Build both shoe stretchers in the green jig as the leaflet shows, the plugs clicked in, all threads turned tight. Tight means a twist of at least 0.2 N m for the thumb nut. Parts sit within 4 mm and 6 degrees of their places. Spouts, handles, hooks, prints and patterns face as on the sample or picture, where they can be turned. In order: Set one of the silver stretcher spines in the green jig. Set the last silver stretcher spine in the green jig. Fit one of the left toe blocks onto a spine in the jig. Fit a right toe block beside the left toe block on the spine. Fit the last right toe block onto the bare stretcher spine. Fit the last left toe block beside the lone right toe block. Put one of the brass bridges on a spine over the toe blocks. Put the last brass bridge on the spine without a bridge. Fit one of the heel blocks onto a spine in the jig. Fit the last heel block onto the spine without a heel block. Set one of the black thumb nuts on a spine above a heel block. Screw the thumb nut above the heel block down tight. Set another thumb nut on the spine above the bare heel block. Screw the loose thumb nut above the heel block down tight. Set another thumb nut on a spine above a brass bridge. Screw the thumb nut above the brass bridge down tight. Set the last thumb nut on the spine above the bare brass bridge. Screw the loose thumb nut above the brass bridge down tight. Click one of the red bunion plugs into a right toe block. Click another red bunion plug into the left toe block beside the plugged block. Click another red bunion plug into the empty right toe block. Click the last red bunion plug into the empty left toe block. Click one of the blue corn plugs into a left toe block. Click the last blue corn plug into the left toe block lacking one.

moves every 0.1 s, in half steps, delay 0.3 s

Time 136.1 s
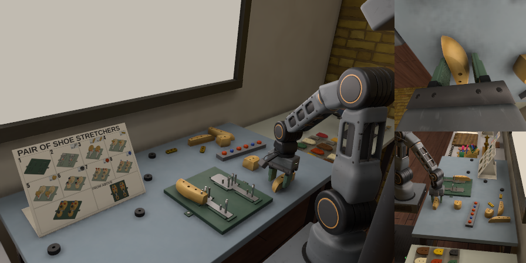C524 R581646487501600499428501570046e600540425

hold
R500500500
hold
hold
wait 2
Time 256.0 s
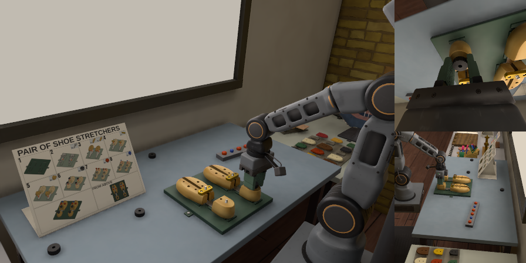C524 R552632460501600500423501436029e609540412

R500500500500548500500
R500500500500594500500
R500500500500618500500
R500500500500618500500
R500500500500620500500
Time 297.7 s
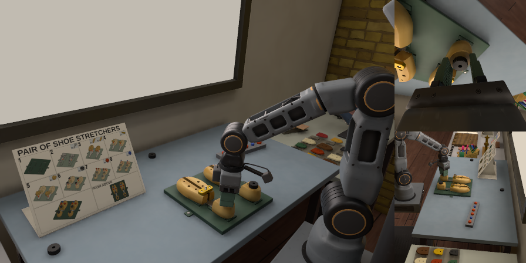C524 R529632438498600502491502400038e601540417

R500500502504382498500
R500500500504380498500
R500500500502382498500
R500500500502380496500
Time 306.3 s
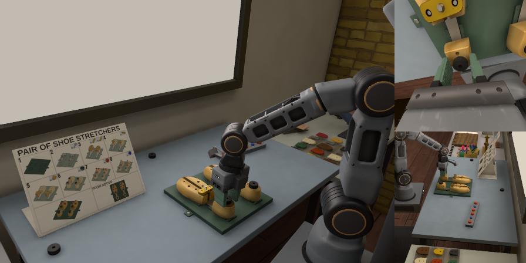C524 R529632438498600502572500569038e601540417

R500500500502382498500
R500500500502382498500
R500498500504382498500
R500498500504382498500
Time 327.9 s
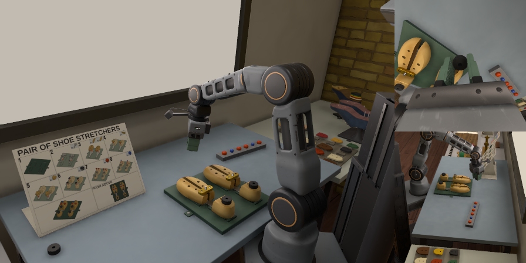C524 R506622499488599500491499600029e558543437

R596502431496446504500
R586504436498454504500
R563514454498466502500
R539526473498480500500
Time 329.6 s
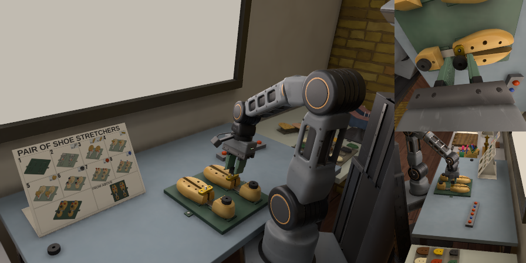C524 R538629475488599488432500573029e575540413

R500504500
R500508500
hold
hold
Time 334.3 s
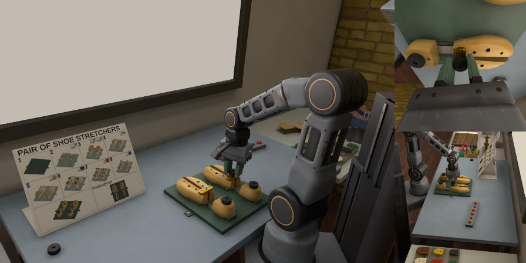C524 R538631475501600500422501563028e577540412

R500502500502620500500
R500502500500618502500
R500502500500618502500
R500502500502618500500
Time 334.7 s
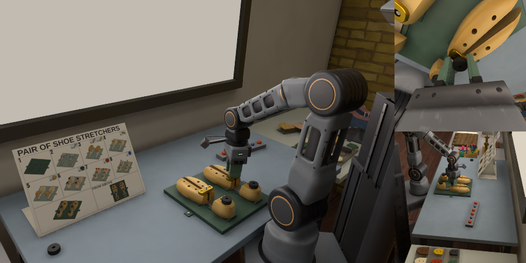C524 R538631475501600500496500600028e577540412

R500502500502620500500
R500502500502620500500
R500502500500618500500
R500502500500618500500
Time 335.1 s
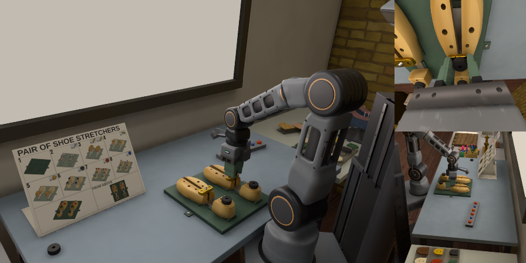C524 R538631475501600500572500569028e577540412

R500502500500620500500
R500500500502620500500
R500500500500618500500
R500500500500618500500
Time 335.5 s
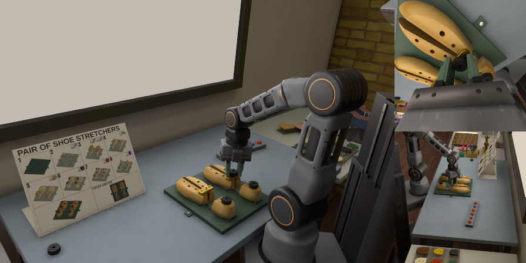C524 R538631475501600500600499492028e577540412

R500500500500620500500
R500500500500620500500
R500500500500618500500
R500500500500620500500
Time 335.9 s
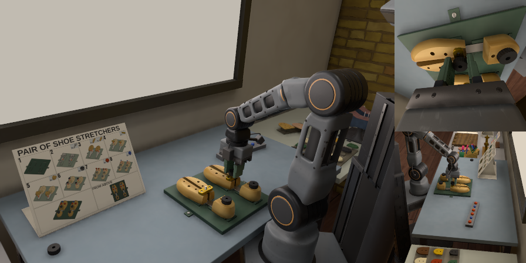C524 R538631475500600500560500420028e577540412

R500500500500620500500
R500500500500620500500
R500500500500612500500
R500500500500570500500
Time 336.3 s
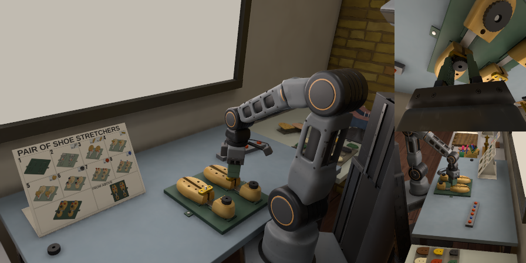C524 R538631475500600500480500402028e577540412

R500500500500530500500
hold
hold
R500500500500498500510
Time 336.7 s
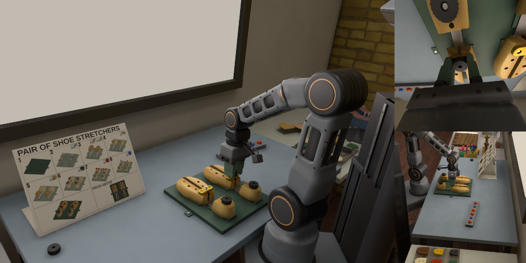C524 R538631475501600500426501433028e577540412

R500500500500498500509
R500500500500500500500
hold
hold
hold
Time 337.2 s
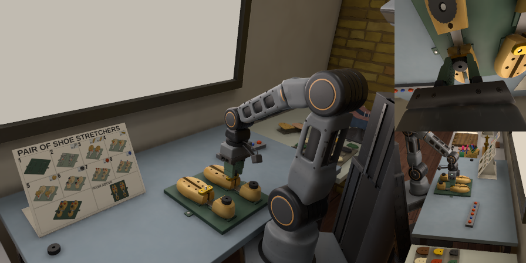C524 R538631475501600500425501434028e577540412

R500500500500492500500
R500500500500452500500
R500500500500410500500
R500498500500386500500
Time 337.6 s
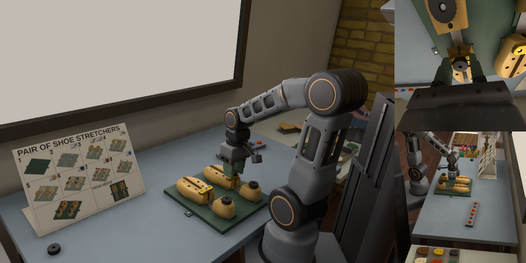C524 R538631475501600500425501434037e577540412

R500498500500382500500
R500500500500380500500
R500500500500382500500
R500500500500382500500
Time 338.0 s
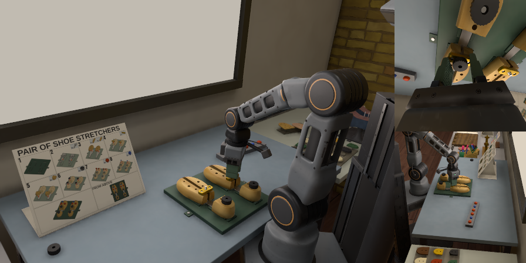C524 R538631475501600500479500402037e577540412

R500500500500382500500
R500500500500380498500
R500500500500380498500
R500500500500380500500
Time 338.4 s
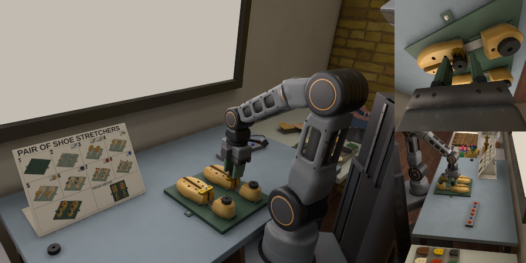C524 R538631475500600500559500419037e577540412

R500500500500382500500
R500500500500380500500
R500500502500380500500
R500500502500382500500
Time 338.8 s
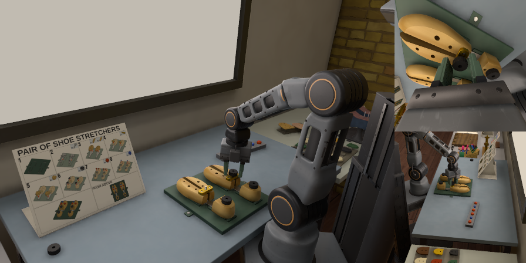C524 R538631475501600500600499492037e577540412

R500500500500380500500
R500500500500380498500
R500500500500382498500
R500500500500380500500
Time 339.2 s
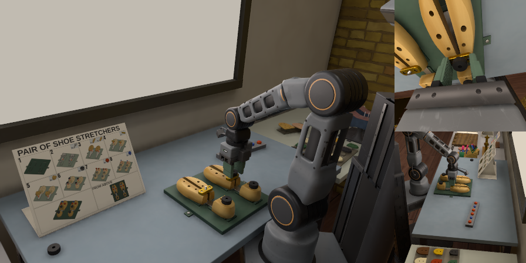C524 R538631476500600500572500570037e577540412

R500500500500382500500
R500500500500380500500
R498500500500380500500
R500500500500382500500
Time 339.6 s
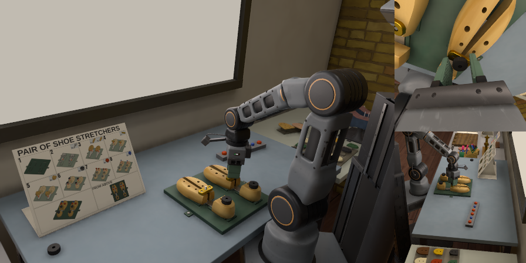C524 R538631475501600500495500600037e577540412

R500500500500382500500
R500500500500382500500
R500500500500380500481
R500500500500380500500
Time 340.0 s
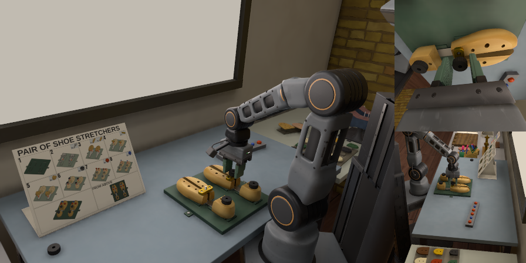C524 R538631476501600500422501562037e577540412

R500500500500388500500
R500500500500428500500
hold
hold
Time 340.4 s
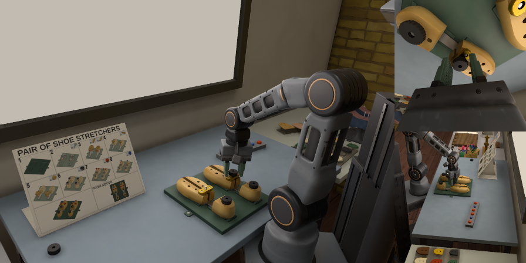C524 R538631475501600500402501482037e577540412

R500500500500500500500
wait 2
R500500500500548500500
R500500500500594500500
R500500500500616500500
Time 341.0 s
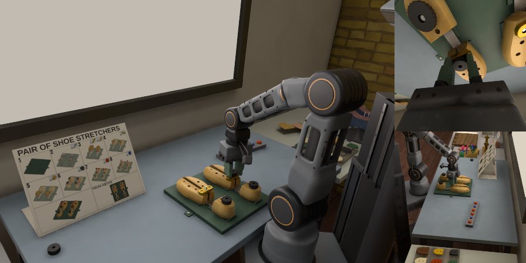C524 R538631475501600500408500461028e577540412

R500500500500620500500
R500500500500620500500
R500500500500618500500
R500500500500620500500
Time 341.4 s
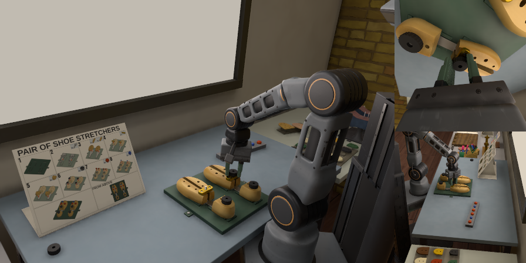C524 R538631476501600500403501524028e577540412

R500500500500620500500
R500500500500620500500
R500500500500618500500
R500500500500620500500
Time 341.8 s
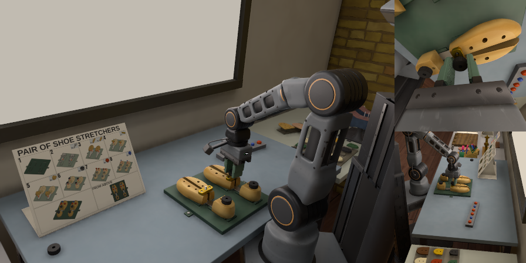C524 R538631475501600500454500589028e577540412

R500500500500618500500
R500500500500620500500
R500500502500618500500
R500500502500618500500
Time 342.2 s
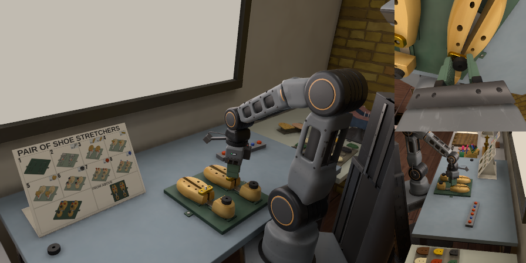C524 R538631475501600500537500593028e577540412

R500500502500620500500
R500500500500620500500
R500500500500620500500
R500500500500620500500
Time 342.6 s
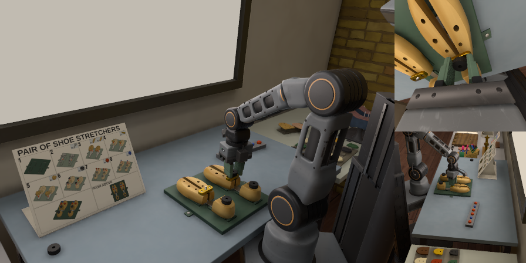C524 R538631475501600500594499534028e577540412

R500500500500620500500
R500500500500620500500
R500500500500620500500
R500500500500620500500
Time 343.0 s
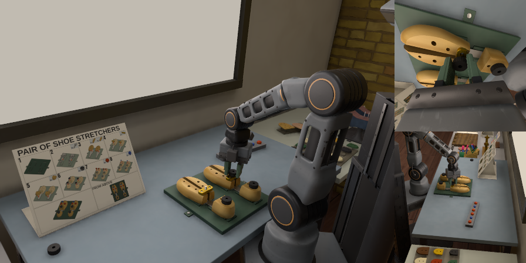C524 R538632475501600500588499452028e577540412

R500500500500618500500
R500500500500618500500
R500500500500618500500
R500500500500620500500
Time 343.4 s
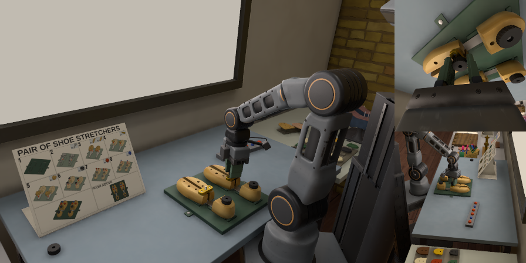C524 R538632475501600500521499402028e577540412

R500500500500612500500
R500500500500574500500
hold
R500500500500504500500
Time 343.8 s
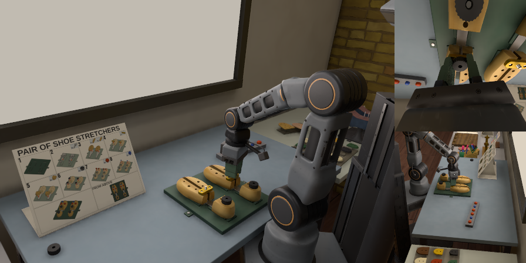C524 R538632475501600500441500419028e577540412

hold
R500500500500500500510
hold
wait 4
R500500500500492500500
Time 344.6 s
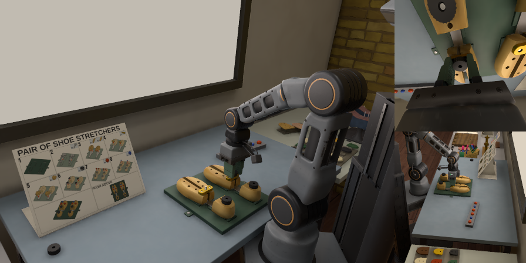C524 R538632475501600500425500434028e577540412

R500500500500454500500
R500500500500410500500
R500500500500386500500
R500500500500380500500
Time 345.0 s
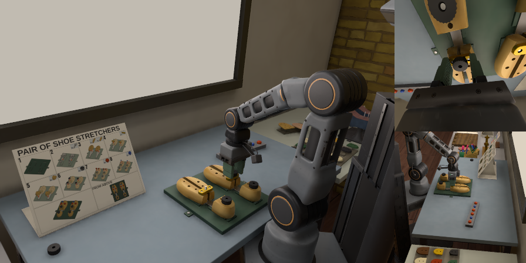C524 R538632475501600500426500433038e577540412

R500500500500382500500
R500500500500380500500
R500500500500382500500
R500500500500380500500
